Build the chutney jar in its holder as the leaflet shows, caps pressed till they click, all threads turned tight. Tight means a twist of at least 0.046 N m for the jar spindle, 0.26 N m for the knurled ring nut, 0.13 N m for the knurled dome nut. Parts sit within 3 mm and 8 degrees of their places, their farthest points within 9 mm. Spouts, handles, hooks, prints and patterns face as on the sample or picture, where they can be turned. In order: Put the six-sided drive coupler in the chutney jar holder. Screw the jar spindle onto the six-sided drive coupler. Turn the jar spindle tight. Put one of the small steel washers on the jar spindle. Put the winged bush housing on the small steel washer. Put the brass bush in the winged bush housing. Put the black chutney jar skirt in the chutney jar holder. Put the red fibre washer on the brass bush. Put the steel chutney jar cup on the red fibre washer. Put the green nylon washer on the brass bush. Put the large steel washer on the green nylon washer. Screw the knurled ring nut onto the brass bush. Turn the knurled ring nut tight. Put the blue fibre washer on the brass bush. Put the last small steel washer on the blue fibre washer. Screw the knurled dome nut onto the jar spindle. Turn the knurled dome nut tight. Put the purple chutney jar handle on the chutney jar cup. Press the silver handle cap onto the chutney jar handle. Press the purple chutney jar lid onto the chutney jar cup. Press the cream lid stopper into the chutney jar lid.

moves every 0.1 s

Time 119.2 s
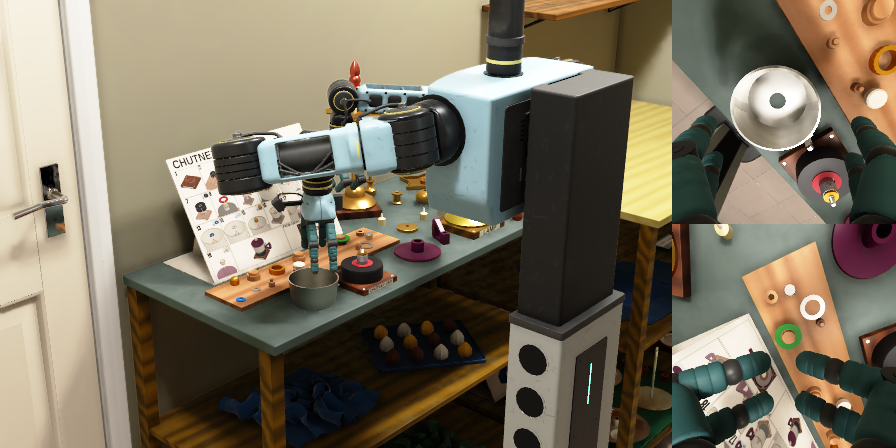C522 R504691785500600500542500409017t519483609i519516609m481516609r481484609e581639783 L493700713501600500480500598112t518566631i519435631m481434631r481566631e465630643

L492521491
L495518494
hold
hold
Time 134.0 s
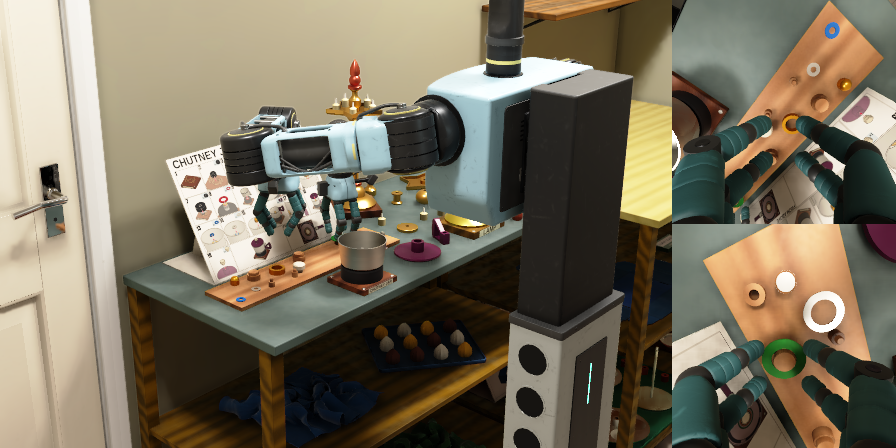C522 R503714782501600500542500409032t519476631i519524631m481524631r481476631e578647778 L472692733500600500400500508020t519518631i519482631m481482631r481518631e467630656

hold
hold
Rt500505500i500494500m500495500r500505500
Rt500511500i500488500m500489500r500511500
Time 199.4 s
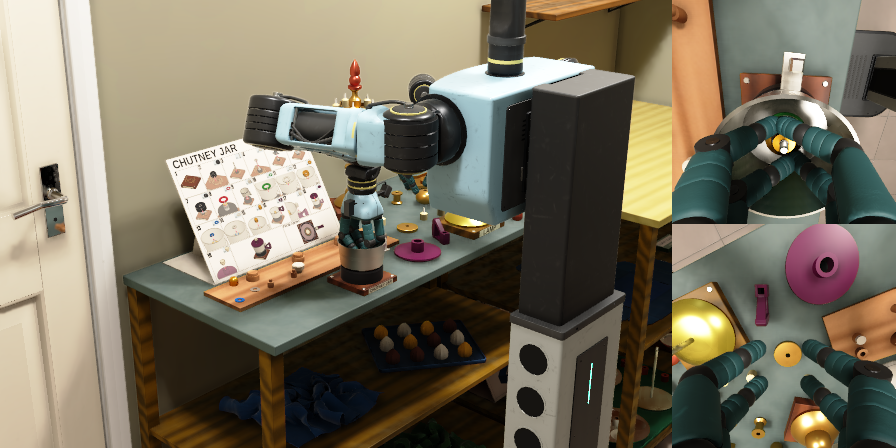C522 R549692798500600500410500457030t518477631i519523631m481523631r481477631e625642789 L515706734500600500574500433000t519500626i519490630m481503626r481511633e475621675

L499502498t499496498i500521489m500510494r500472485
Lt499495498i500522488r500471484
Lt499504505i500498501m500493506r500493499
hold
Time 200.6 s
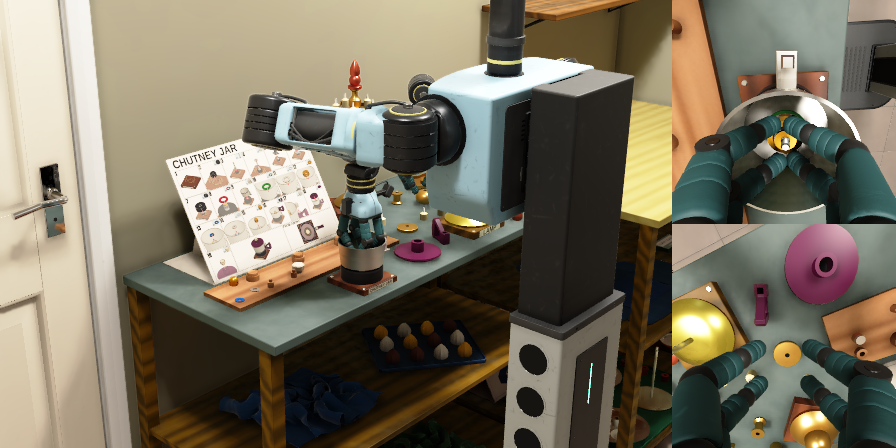C522 R549692798500600500410500457030t518477631i519523631m481523631r481477631e625642789 L514705734500600500569500428004t519509629i519489631m481492629r481511631e475620675

Lt499509502m500491502
Lt499508502i500498500
Lt500502501
L500498499t500499500m500497500r500501500
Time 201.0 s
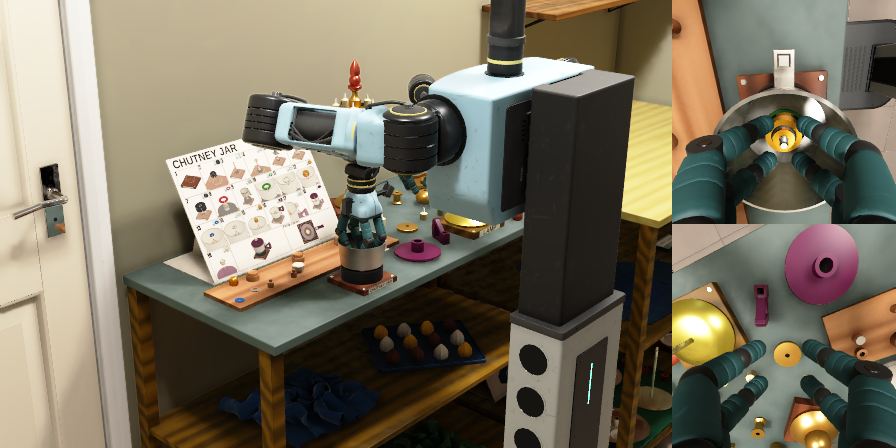C522 R549692798500600500410500457030t518477631i519523631m481523631r481477631e625642789 L514705734500600500569500428019t518518631i519484631m481486631r481515631e475620675

L500495499
L500493499500496500500m500496501
L500493498500489500500
L501495498500474500500m500500501
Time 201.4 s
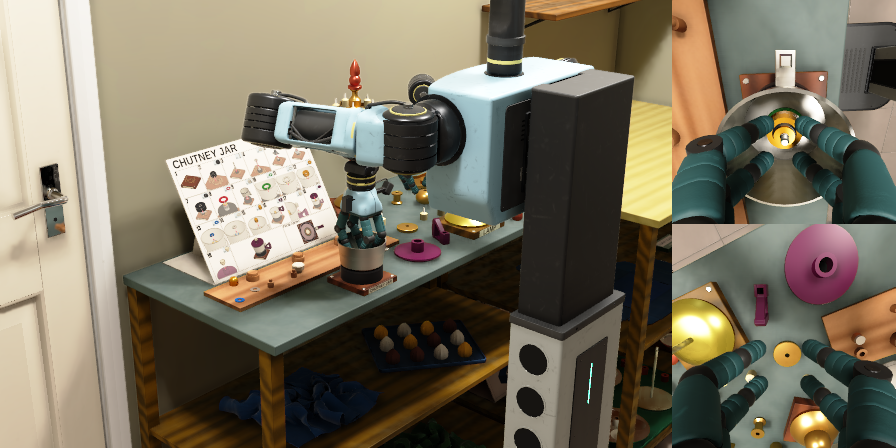C522 R549692798500600500410500457030t518477631i519523631m481523631r481477631e625642789 L514704734500600500572500430017t518517631i519484631m481482631r481516631e474620675

L501497498500457500500m500501500
L502499498501442500500e500502500
L502500498501434500500
L502501499501437500500
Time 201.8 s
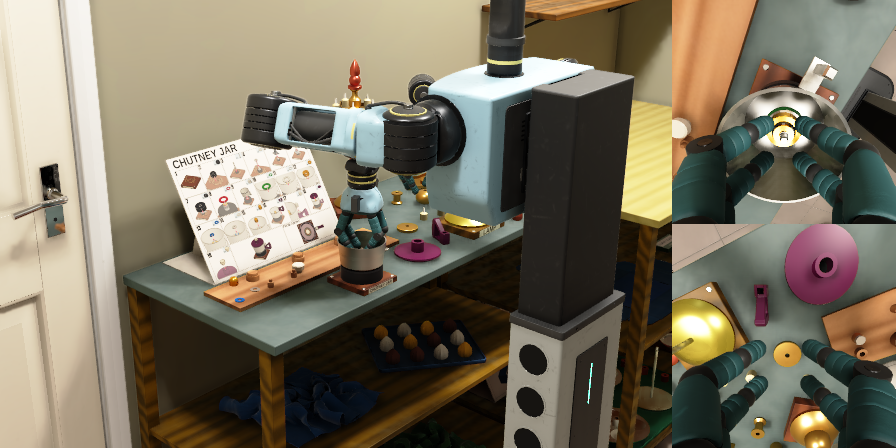C522 R549692798500600500410500457030t518477631i519523631m481523631r481477631e625642789 L515703734500600500597500477017t518517631i519484631m481483631r481516631e474620675

L501500499500447500500
L501500499500463500500
L500500499500479500500
hold
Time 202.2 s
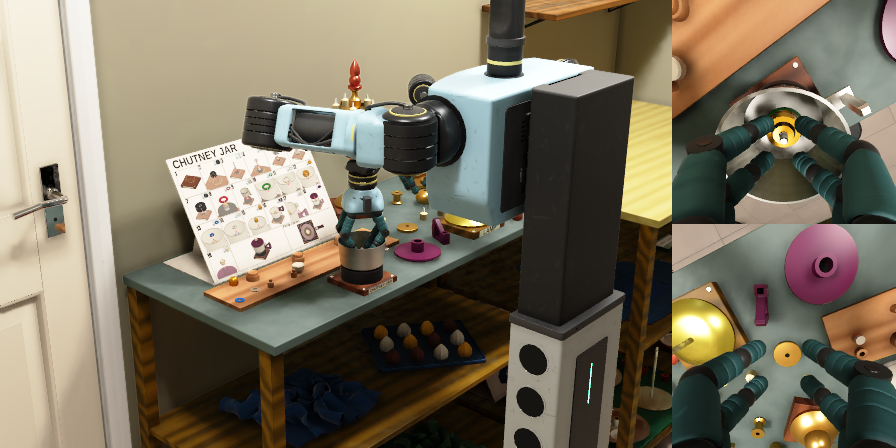C522 R549692798500600500410500457030t518477631i519523631m481523631r481477631e625642789 L515703734500600500597500525017t518517631i519484631m481483631r481516631e474621675

hold
L500499499501499500500
hold
hold
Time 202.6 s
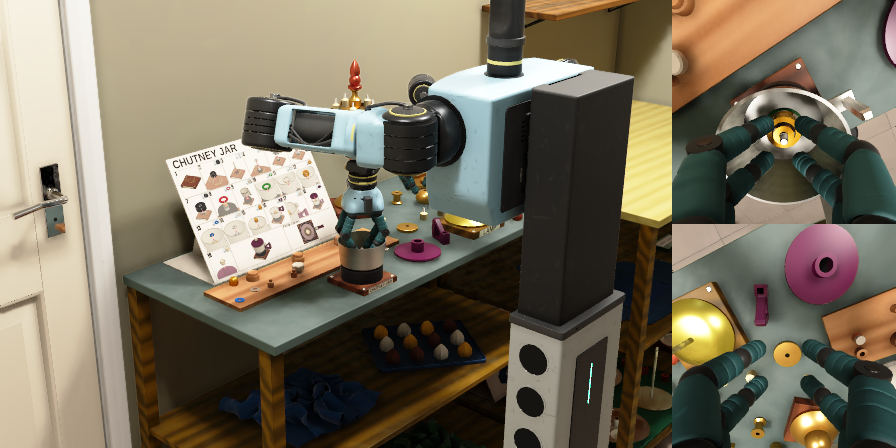C522 R549692798500600500410500457030t518477631i519523631m481523631r481477631e625642789 L515703734500600500596500528017t518517631i519484631m481483631r481516631e474621675

hold
L500502498
L500504498
L500506497
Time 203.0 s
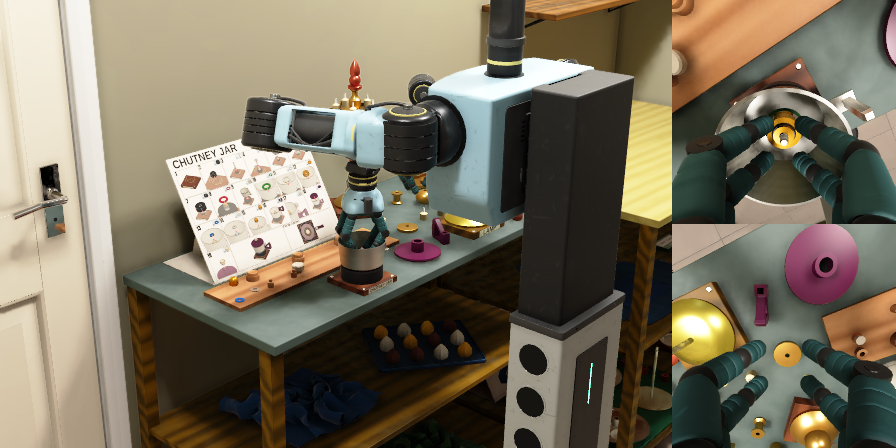C522 R549692798500600500410500457030t518477631i519523631m481523631r481477631e625642789 L515704734500600501596500528017t518517631i519484631m481483631r481516631e474621674

L500507498t500495500i500505500m500506500r500495500
hold
Lt500495500m500506500r500495500
Lt500495500i500505500m500506500r500495500
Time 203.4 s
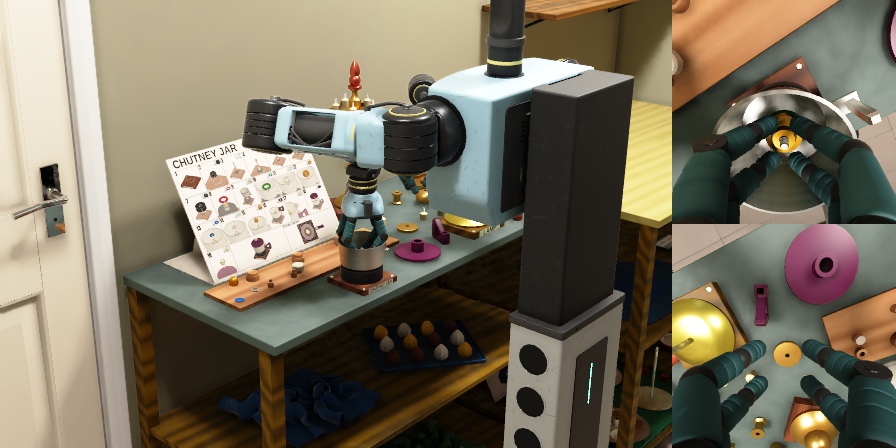C522 R549692798500600500410500457030t518477631i519523631m481523631r481477631e625642789 L515705734500600501596500528009t518512631i519487631m481489631r481511631e474622675

Lt500495500i500505500m500506500r500495500
Lt500499500i500501500m500506500r500495500
Lt500500499i500500499r500495500
Lt500492496i500512495m500509495r500492496
Lt500485493i500521490m500518489r500483490
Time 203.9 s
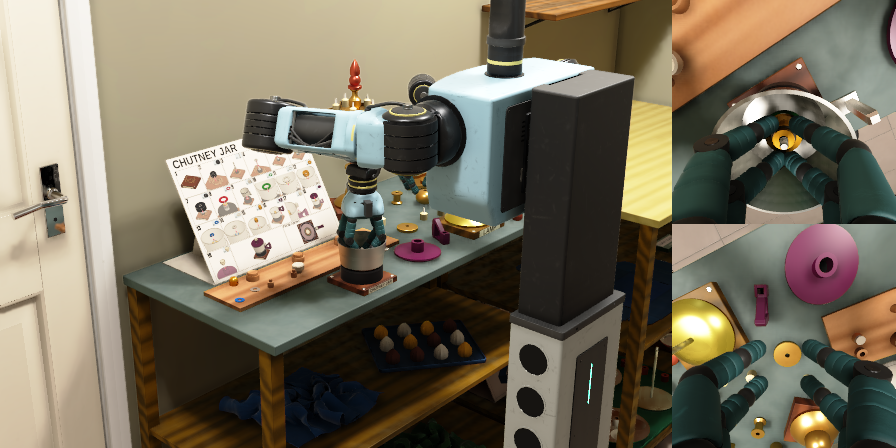C522 R549692798500600500410500457030t518477631i519523631m481523631r481477631e625642789 L515705734500600501596500528008t518511631i519488631m481494632r481507631e474622675

Lt500480491i500527485m500524484r500477485
L500501498500501500500
L500502498500506500500
L500504498499513500500
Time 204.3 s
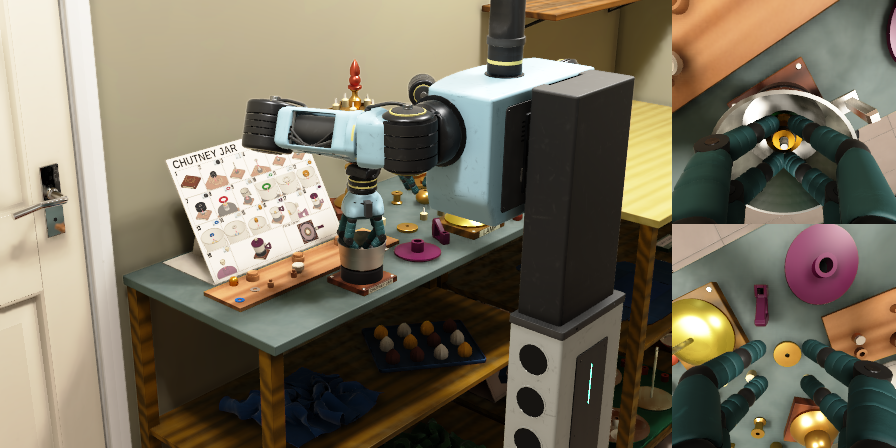C522 R549692798500600500410500457030t518477631i519523631m481523631r481477631e625642789 L515706734500600501596500526006t519510631i519488631m481495631r481505630e474622674

L500504498499522500500
L500504499499530500500e502499503
L499504499499535500500e502498503
L498504499499538500500e501496502
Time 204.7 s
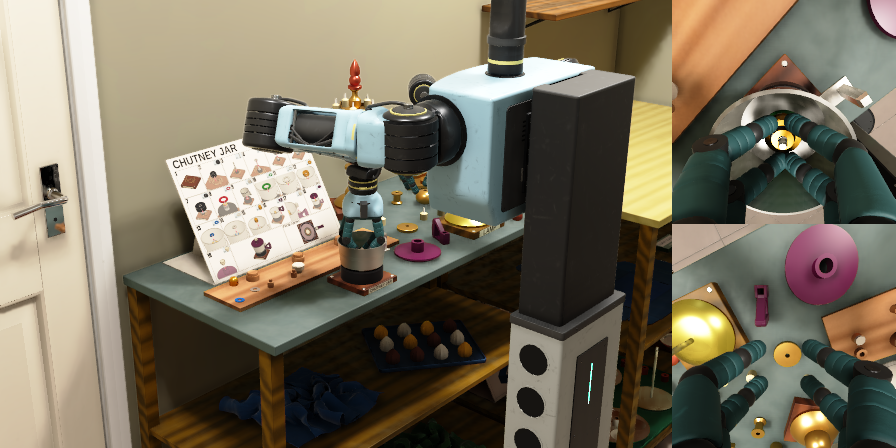C522 R549691798500600500410500457030t518477631i519523631m481523631r481477631e625642789 L515706733500600501600500500004t522507630i519487632m481497630r481507630e474622675

L498503499499539500500
L498503500499539500500
L498503500499539500500t496488493m500518488
L499503499499538500500
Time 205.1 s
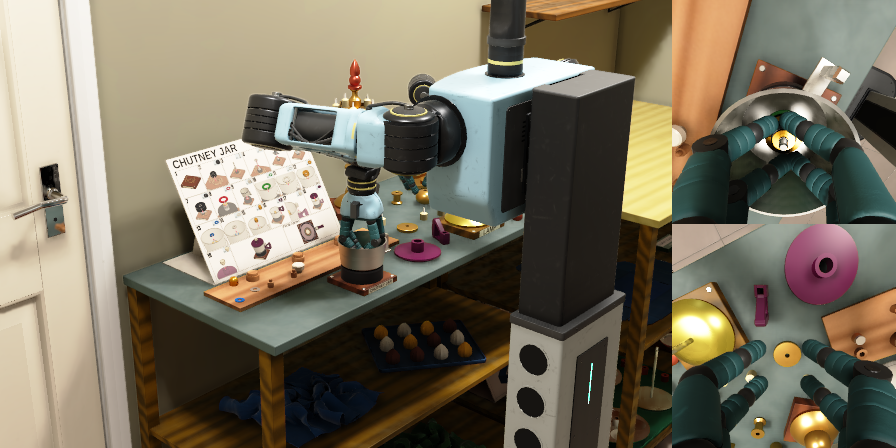C522 R549692798500600500410500457030t518477631i519523631m481523631r481477631e625642789 L515706733500600501592501460000t523503629i519488631m481501628r481510632e474620675

L499502499499534500500
L500502498499528500500
L501501498499518500500i500526487m500512492r500471484
L500501497499510500500
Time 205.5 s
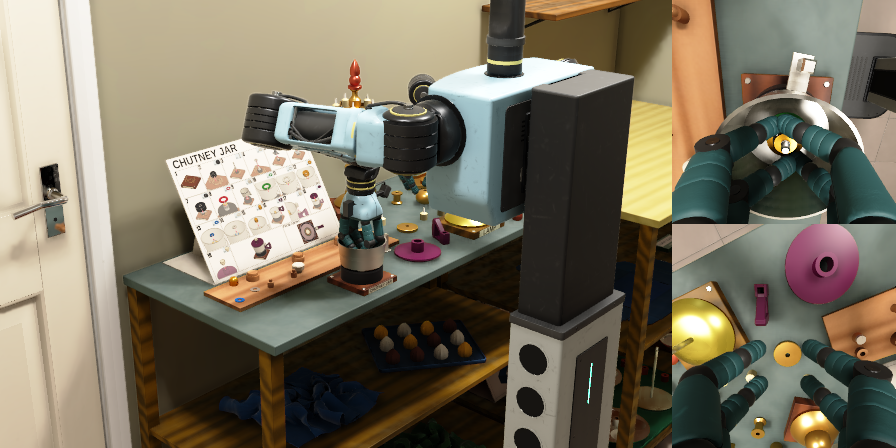C522 R549692799500600500410500457030t518477631i519523631m481523631r481477631e625642789 L514706734500600501575501433000t521500627i519491630m481504625r481512632e475620675

hold
Lt497493496
hold
hold
L499500497
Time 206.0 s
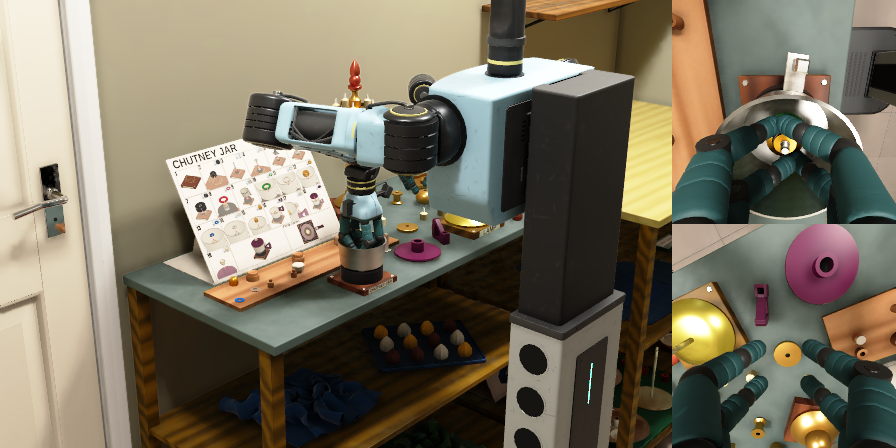C522 R549692799500600500410500457030t518477631i519523631m481523631r481477631e625642789 L514706734500600501572500431000t521500627i519491630m481504626r481512632e475620675

L499498497t498493496m500512493
Lt498498499i500517492m500505497r500478489
L500497497t498507502i500504498m500491502r500492495
L500498497t498514504i500494501m500481505r500503499
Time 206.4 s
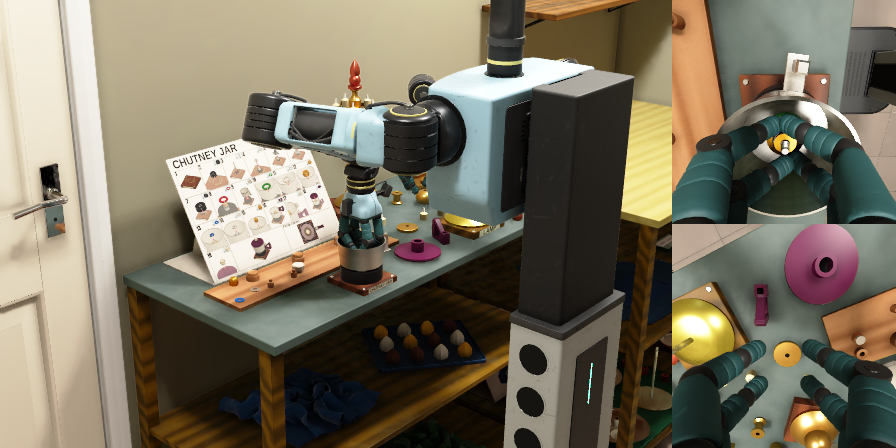C522 R549692798500600500410500457030t518477631i519523631m481523631r481477631e625642789 L514706734501600501572500431000t521504628i519491630m481499627r481511631e475620675

Lt498514503i500493501m500482505r500504499
Lt498511502i500493501m500487503
Lt499504500i500495500m500491502
Lt500501500i500498500m500497501r500502500
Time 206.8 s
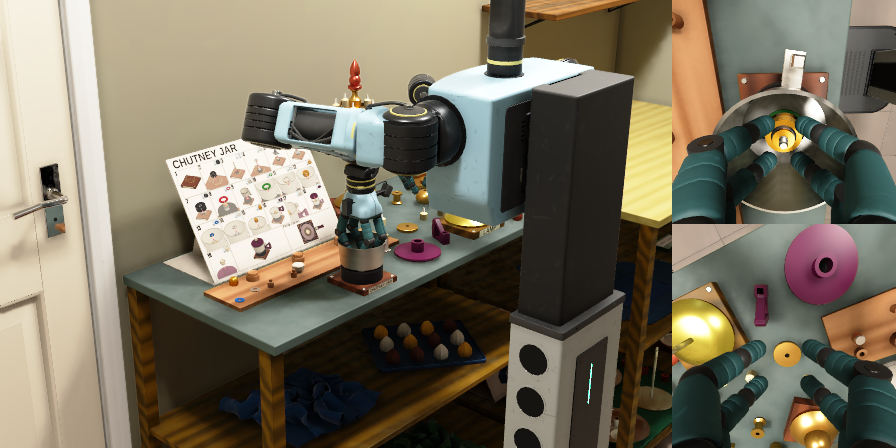C522 R549692798500600500410500457030t518477631i519523631m481523631r481477631e625642789 L514705734500600500572500431017t518517631i519484631m481485631r481514631e475620675

Lm500497501
L500497499r500503500
L500494498500499500500
L500493498500493500500m500497500
L500494498500484500500m500499500
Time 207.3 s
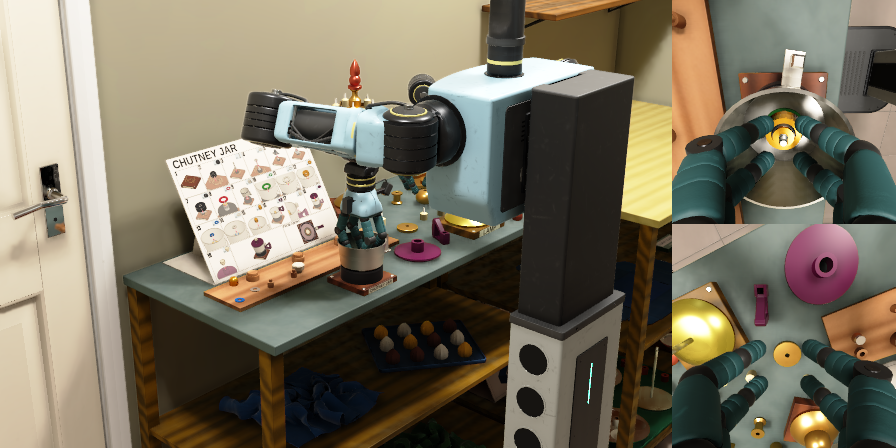C522 R549692798500600500410500457030t518477631i519523631m481523631r481477631e625642789 L514704733500600500573500432017t519517631i519484631m481483631r481517631e474619675

L501496499500467500500m500501500r500499500
L501498499500451500500
L502499499500440500500
L502500499500436500500
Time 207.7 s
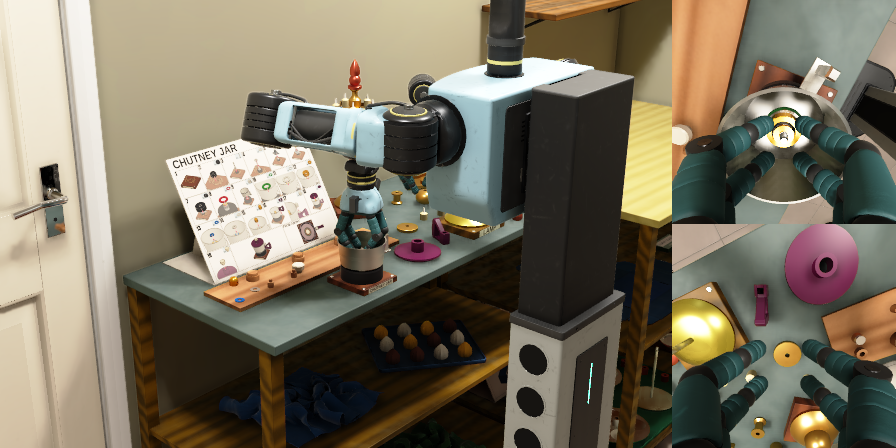C522 R549692798500600500410500457030t518477631i519523631m481523631r481477631e625642789 L515703733500600500595500470017t519517631i519484631m481484631r481516631e474620675

L501500499500443500500
L501500499500455500500e500500500
L501500499500472500500
hold
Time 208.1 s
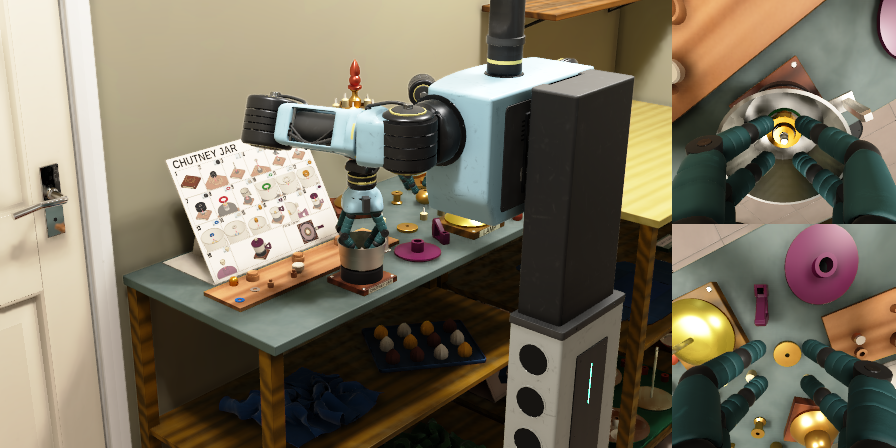C522 R549692798500600500410500457030t518477631i519523631m481523631r481477631e625642789 L515703734500600500597500523017t519517631i519484631m481484631r481516631e474620675

hold
L500500498
hold
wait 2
L500501498
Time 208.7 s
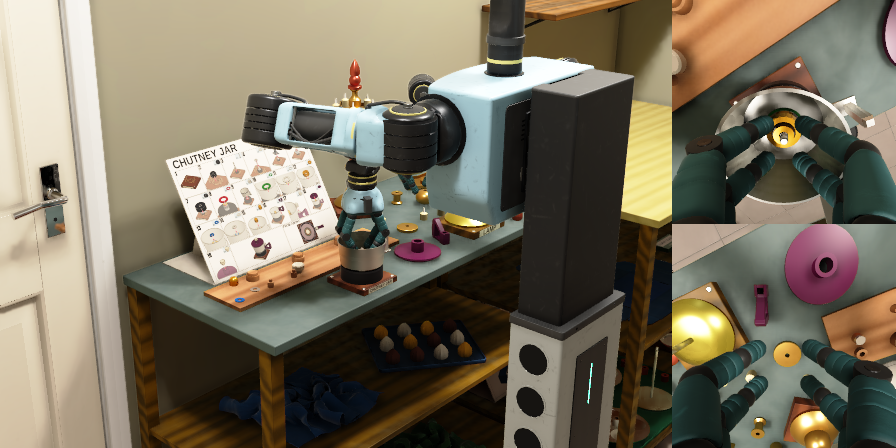C522 R549692798500600500410500457030t518477631i519523631m481523631r481477631e625642789 L515704734500600500596500528017t519517631i519484631m481484631r481516631e474620675

L500503498
L500505498
L499506498t500496500i500505500m500506500r500496500
hold
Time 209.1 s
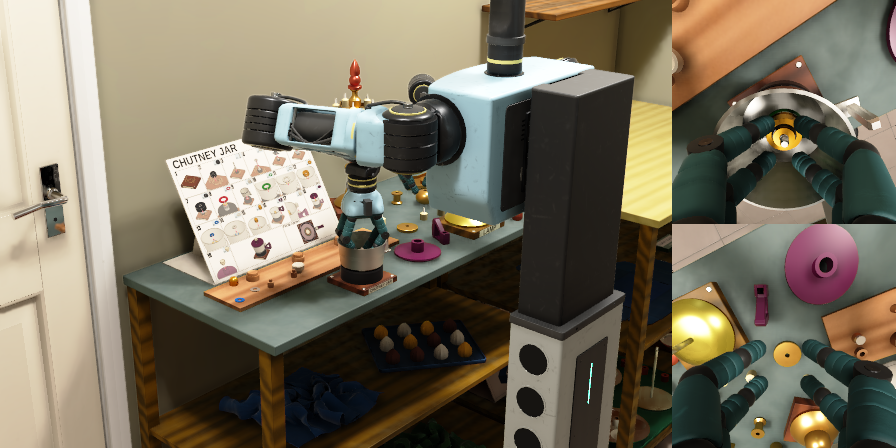C522 R549692798500600500410500457030t518477631i519523631m481523631r481477631e625642789 L515705733500600500596500528013t519515631i519486631m481486631r481514631e475621675

Lt500496500r500496500
L500500499t500496500i500505500m500506499r500496500
Lt500501500i500505500m500506500r500496500
Li500501500r500496500
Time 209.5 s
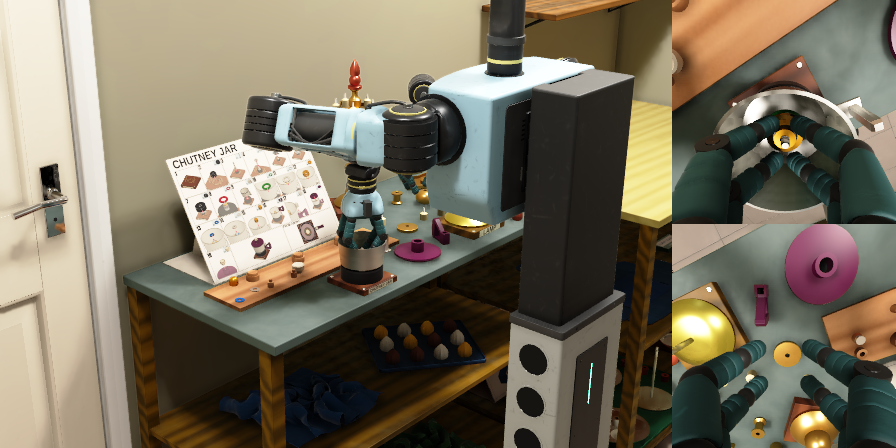C522 R549692798500600500410500457030t518477631i519523631m481523631r481477631e625642789 L515705733500600500596500528009t519513631i519489632m481493631r481510631e475621675

Lm500504500r500496500
Lr500496500
Li500501499m500501499r500497500
Lt500495499i500509497m500509496r500493497
Lt500492497i500513494m500513493r500489494
Li500513495m500513494
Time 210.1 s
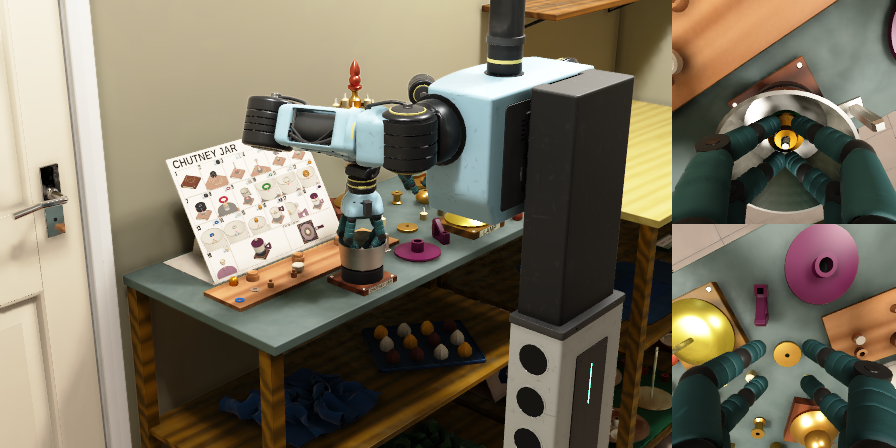C522 R549692798500600500410500457030t518477631i519523631m481523631r481477631e625642789 L515705733500600500596500528008t519513631i519489631m481495631r481507631e475621675

hold
L500502499500504500500
L501503500500510500500t500491497i500515494m500514493r500487494
L501504500500518500500t500490496i500517492m500516491r500485492
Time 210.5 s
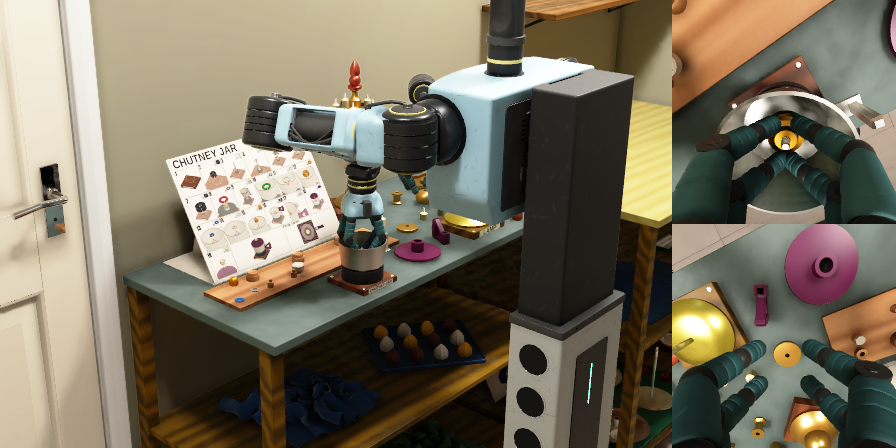C522 R549692798500600500410500457030t518477631i519523631m481523631r481477631e625642789 L515706733500600500597500524007t519513631i519490631m481496631r481507631e475621675

L500504499500525500500t499488495i500520490m500518490r500482491
L499504499500530500500t499487494i500522488m500520488r500480489
L499503498500532500500t499486493i500525486m500522486r500478487
L499503498500533500500i500526486m500522486r500476486
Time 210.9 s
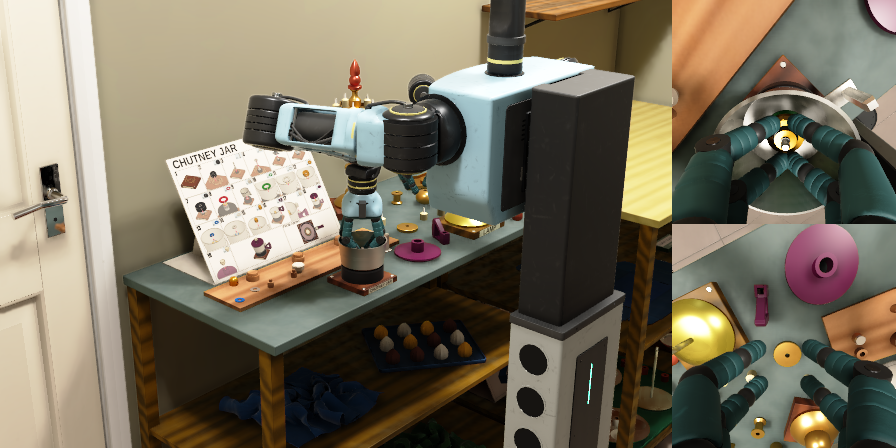C522 R549692798500600500410500457030t518477631i519523631m481523631r481477631e625642789 L515706734500600500600500496005t521510629i519489631m481499630r481509631e475621675

L499503498499534500500
L500502498499535500500
L500502498499535500500
L500501498499535500500
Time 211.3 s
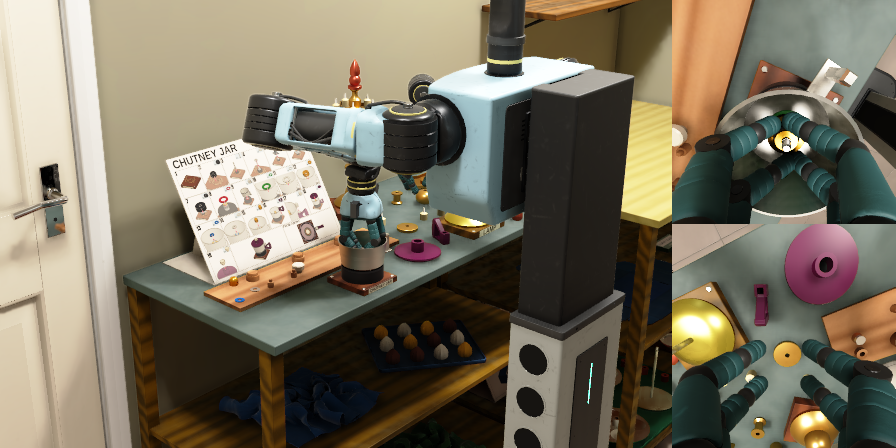C522 R549692799500600500410500457030t518477631i519523631m481523631r481477631e625642789 L514706734499600501592501462000t523506627i519490631m481504627r481512633e475621675

L500501498499533500500
L501501497499529500500t495494497m500513491r500470483
L501501497498523500500
hold
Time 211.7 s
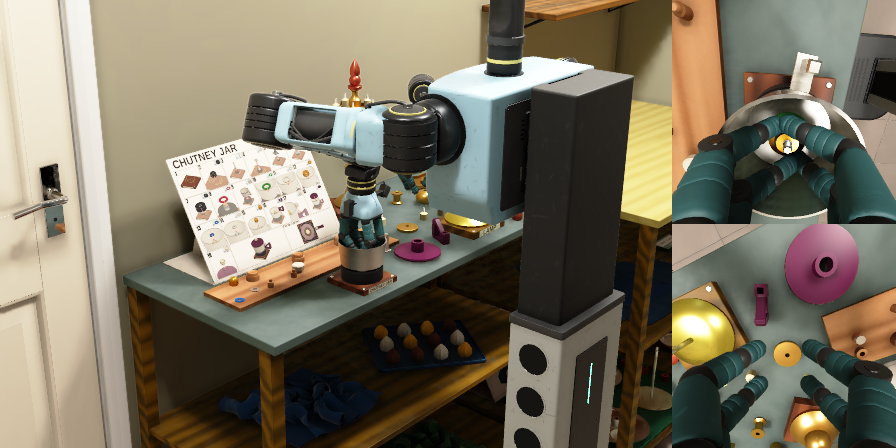C522 R549692799500600500410500457030t518477631i519523631m481523631r481477631e625642789 L514706734499600501576501435000t521502626i519493630m481506626r481514633e475620676

L500501497499508500500
hold
hold
hold
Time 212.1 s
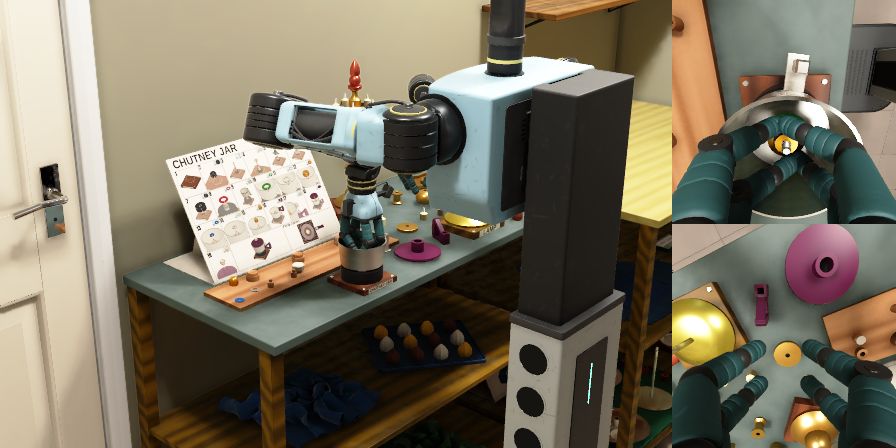C522 R549692799500600500410500457030t518477631i519523631m481523631r481477631e625642789 L514706734499600500571501430000t521502626i519493630m481506626r481514633e475620676

L500500497
L500498497t498497498i500522487
L500497497t498500500i500515492m500505496r500477488
L500497497t498508503i500502498m500490502r500491495
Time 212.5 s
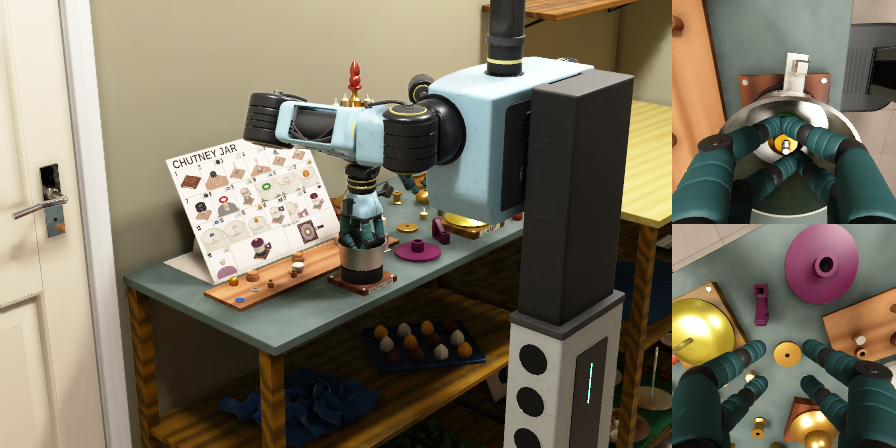C522 R549692798500600500410500457030t518477631i519523631m481523631r481477631e625642789 L514706734499600500571501430000t520504627i519492630m481504626r481513633e475620676

L500495497t499512505i500493501m500480505r500501498
L500493498500499500500t499511504i500491501m500481505r500503499
L500493498500493500500t500508502i500490501r500505500
L500494498500483499500i500495500
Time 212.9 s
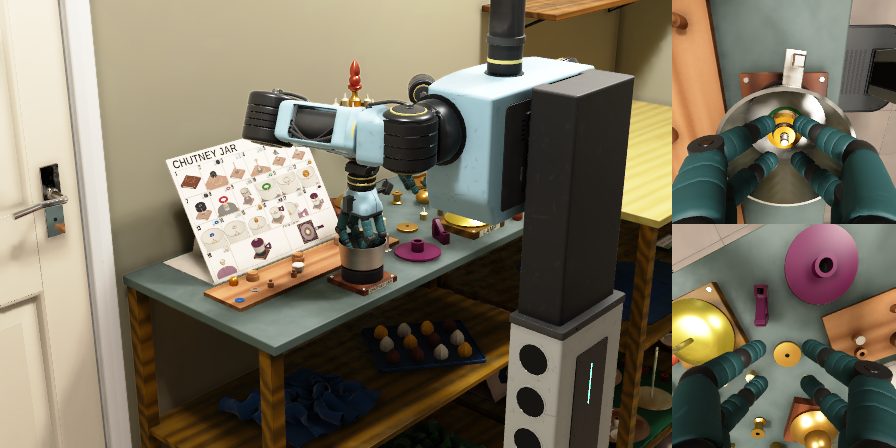C522 R549692798500600500410500457030t518477631i519523631m481523631r481477631e625642789 L514704734499600500574500432016t519516631i519484631m481486631r481515631e475619675

L501496498500466499500t500501500i500499500
L501498498500450500500e500500500
L502499499500439500500
L502500499500435500500
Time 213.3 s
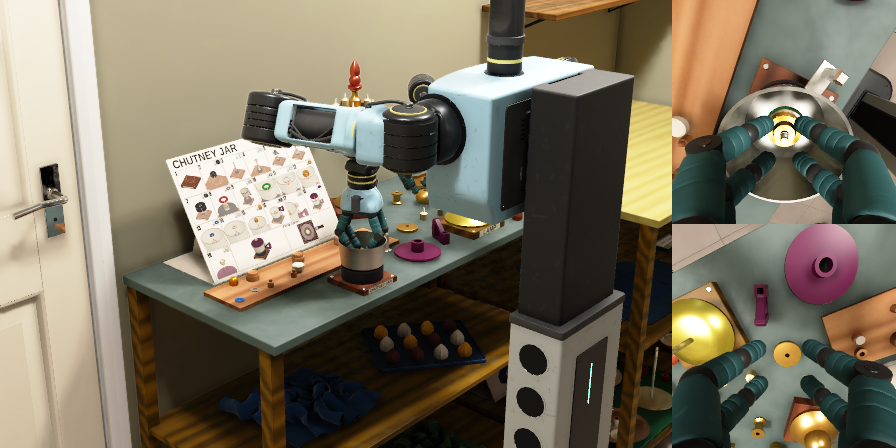C522 R549692798500600500410500457030t518477631i519523631m481523631r481477631e625642789 L515703734500600500598500478017t519516631i519484631m481484631r481516631e475619675

L501500499501443500500
L501500499501455500500
L501500498500472500500
hold
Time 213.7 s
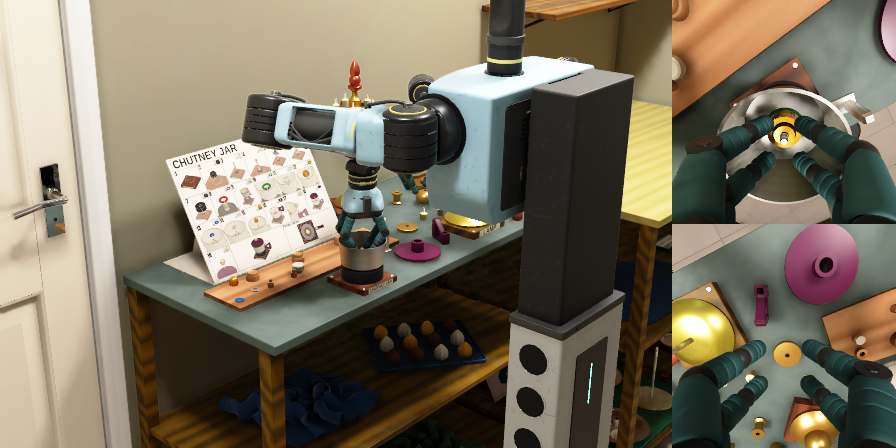C522 R549692798500600500410500457030t518477631i519523631m481523631r481477631e625641789 L515703734500600500597500526017t519516631i519484631m481484631r481516631e474620675

hold
hold
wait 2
L499499500
L498499501t500506500i500494500m500493500r500506500
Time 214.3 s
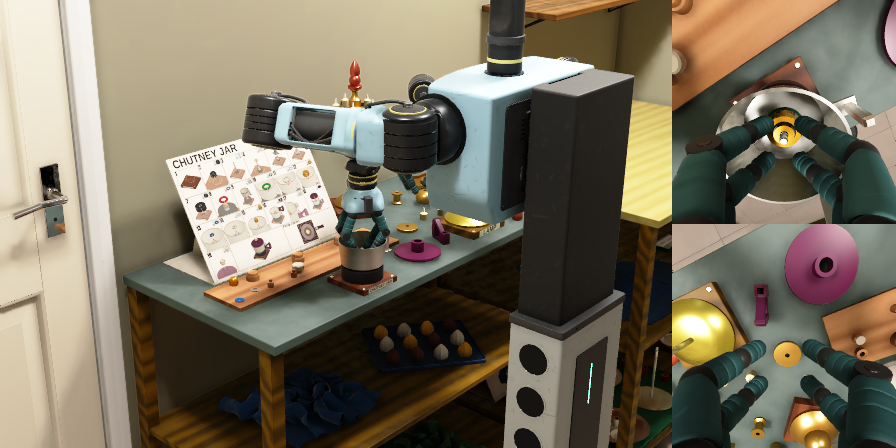C522 R549692798500600500410500457030t518477631i519523631m481523631r481477631e625641789 L515703734500600500596500528017t519516631i519484631m481484631r481516631e475620675

Lt500518500i500482500m500481500r500518500
L499499501t500518500i500482500m500482500r500518500
Lt500512500
Lt500511500i500487500m500487500r500511500
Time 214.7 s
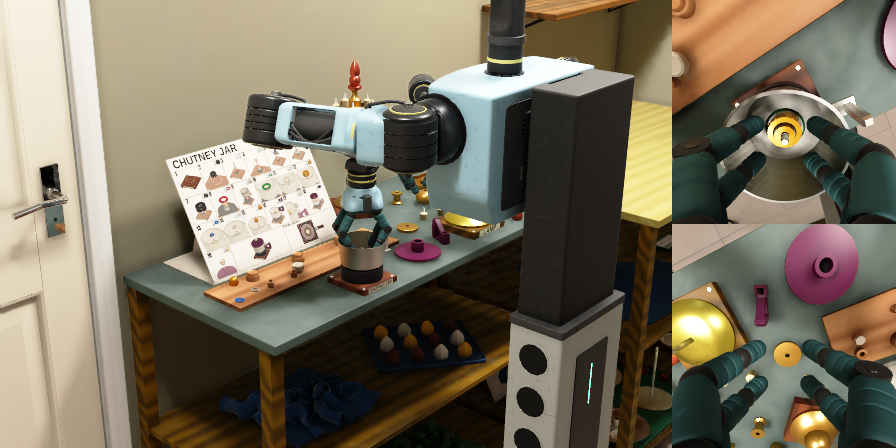C522 R549692798500600500410500457030t518477631i519523631m481523631r481477631e625641789 L515703734500600500596500528036t518527631i519475630m481475630r481527631e475620675

Lt500511500i500485500m500486500r500511500
L500502499t500512500i500484500m500484500r500512500
Lt500514501i500482501m500482501r500514501
Lt501514501i500480501m500481501r500515500
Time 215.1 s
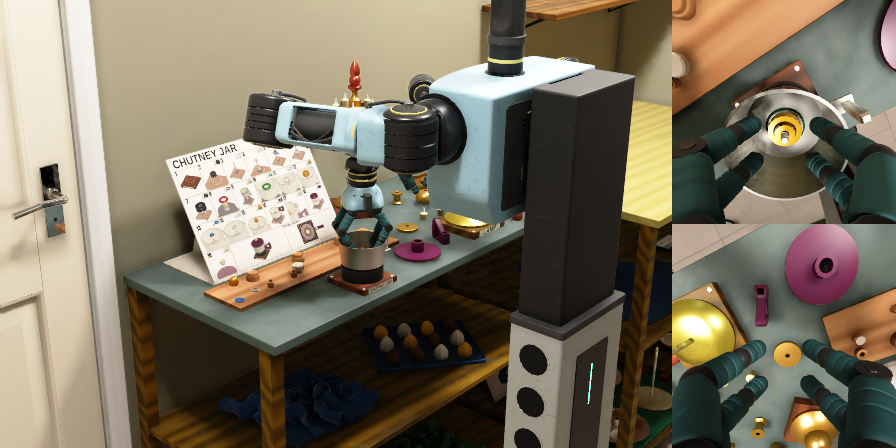C522 R549692798500600500410500457030t518477631i519523631m481523631r481477631e625641789 L515702734500600500596500528041t518530630i519473630m481473630r481529631e475620675

L499504499500499500500t501515500i500479501m500480500r500516500
L499504499t501516500i500478501m500478500r500516500
Lt501517500i500476500m500476500r500518500
Lt501518500i500475500m500475500r500519500
Lt501519500i500473500m500473500r500520500
Lt501520500i500472500m500472499r500522500
Lt502521500i500470499m500470499r500523499
Lt502523500i500469499m500468499r500524500
Lt502524499i500467498m500467498r500525499
Lt502525499i500466498m500465498r500526499
Lt502526499i500464497m500464497r500528498
Lt502527499i500463497m500462497r500529499
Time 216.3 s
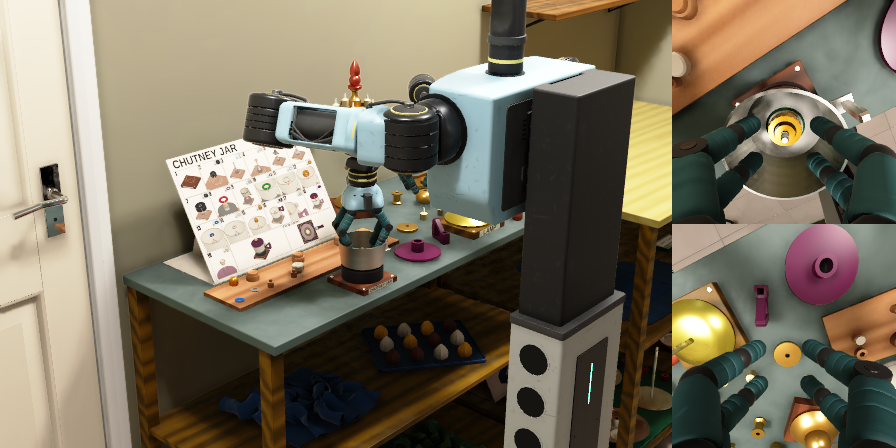C522 R549692798500600500410500457030t518477631i519523631m481523631r481477631e625642789 L515702734500600500596500528042t518530631i519472630m481472630r481530630e475620675

Lt502528498i500462496m500461496r500530498
Li500464496m500464495
Lt501526497i500463495m500463494r500528497
Li500462494m500462494
Lt501527497m500461494r500529497
Li500461494
Lt501528497i500460494m500460494r500530497
Lt501529497i500459493m500459493
Lr500531497
Li500458493m500458493r500532497
Lt501530496i500457492m500457492r500532496
Lt501531496r500533496
Li500456492m500456492
Lt501532496i500455491m500455491r500534496
Lm500454491
Li500454491r500535496
Li500454490m500453490r500535495
Li500453490r500536495
hold
Lr500537495
hold
Lt501533496r500538494
Lr500539494
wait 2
Lr500540493
hold
Lr500541493
hold
Lr500542492
L499508498500497500500t501533495
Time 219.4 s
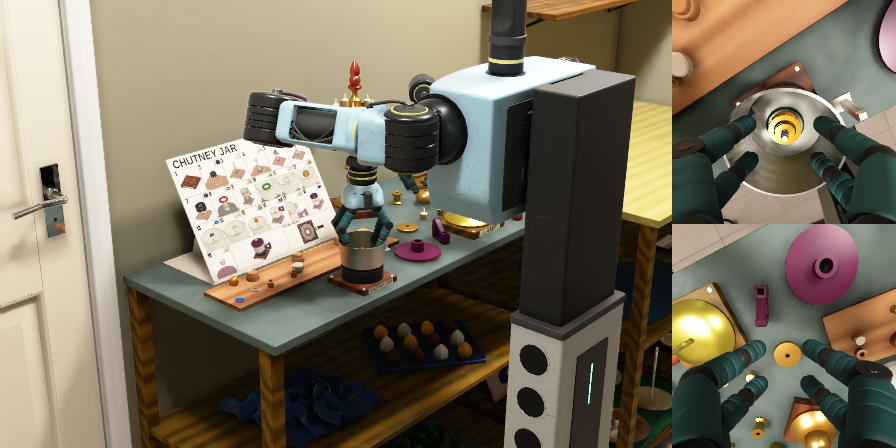C522 R549691798500600500410500457030t518477631i519523631m481523631r481477631e624642789 L515701735500600500596500528048t519533631i519469631m481469631r481533631e475619675

L499508498500494500500r500543492
L499508498500488500500
L499508498500483500500r500543491
L499508499500483500500r500544491e502502503
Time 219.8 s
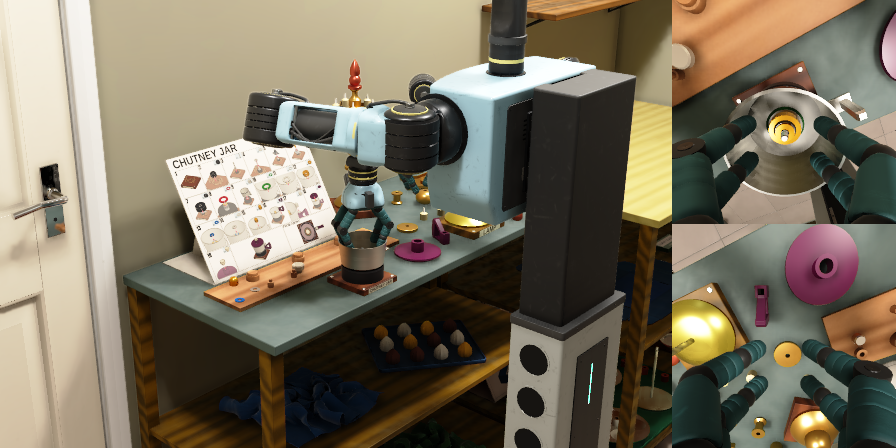C522 R549691798500600500410500457030t518477631i519523631m481523631r481477631e624642789 L515701734500600500593500537048t518533631i519469631m481468631r481533631e474620675

L499508499500485500500
hold
hold
Lt502532496r500544490
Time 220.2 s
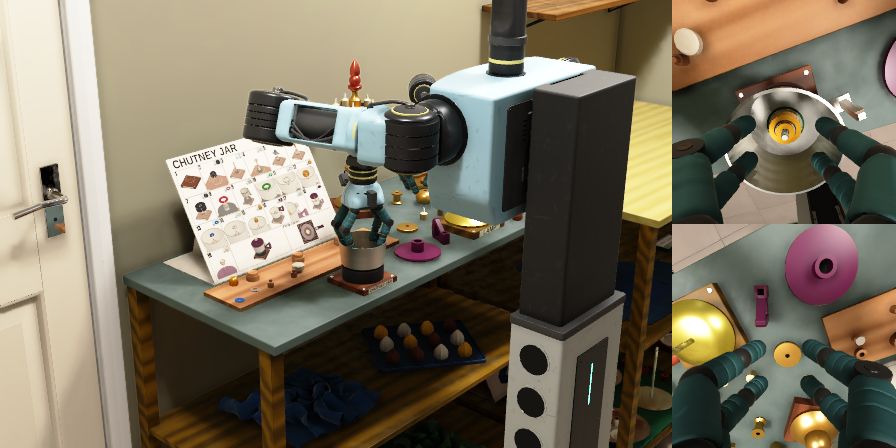C522 R549691798500600500410500457030t518477631i519523631m481523631r481477631e624642789 L515701734499600501588500548050t518534631i519468631m481468631r481534631e475619675

hold
hold
Lt501497501i500499502m500500502r500500501
Lt501490501i500508501m500508501r500491501
Lt501489500i500511500m500511500r500489500
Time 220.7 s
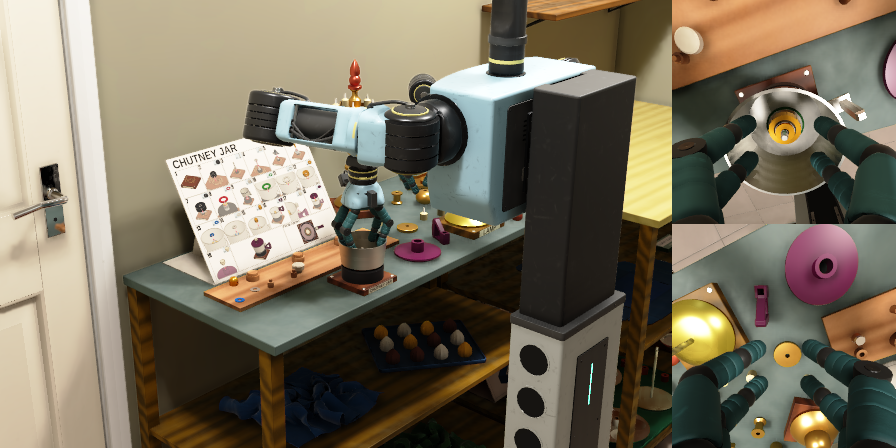C522 R549692798500600500410500457030t518477631i519523631m481523631r481477631e624642789 L515701734499600501588500548045t518531632i519470632m481470632r481531631e475619675

Lt500487500i500512500m500512500r500488500
Lt500493499i500506499m500506499r500494499
Lt500495500i500504500m500505500r500494500
Lt500493498i500510497m500510497r500490497
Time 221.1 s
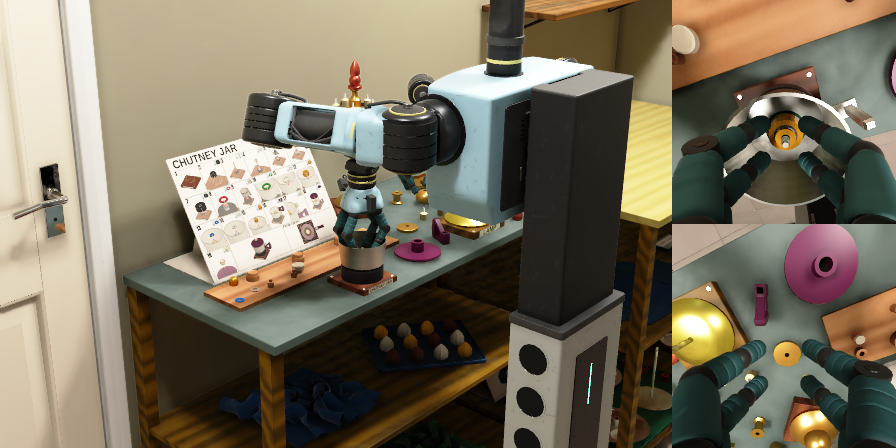C522 R549692798500600500410500457030t518477631i519523631m481523631r481477631e625642789 L515703735500600500587500549022t519519631i519481631m481480631r481521631e475620675

Lt500484494i500524490m500524490r500476490
Lt500495500i500504500m500504500r500495500
L500501499t500499502i500499503m500500503r500500503
L500502499t500502503i500495504m500496504r500503504
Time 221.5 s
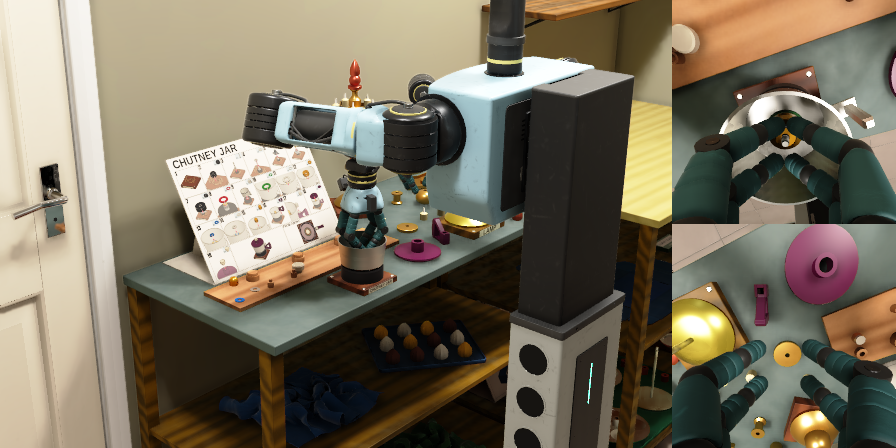C522 R549692798500600500410500457030t518477631i519523631m481523631r481477631e625642789 L515703735500600500587500549004t519511630i519491629m481491629r481510629e475620675

L501503499t500497499i500505499m500505499r500495499
L501504499t500487494i500518491m500518491r500482491
L501504499t500500501i500499501m500499501r500500501
Lt500503502r500504502
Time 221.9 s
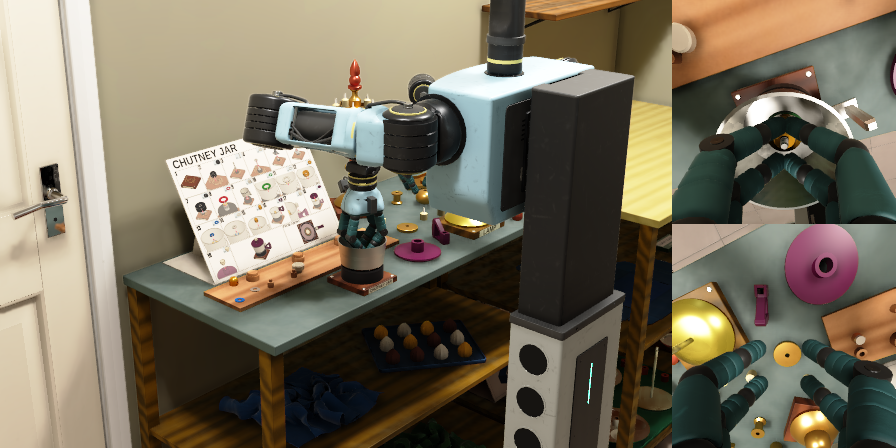C522 R549692798500600500410500457030t518477631i519523631m481523631r481477631e625642789 L515704735500600500587500549000t519507630i519495629m481494629r481507629e475620676

hold
hold
Lm500499500
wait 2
L500502499
L500503499
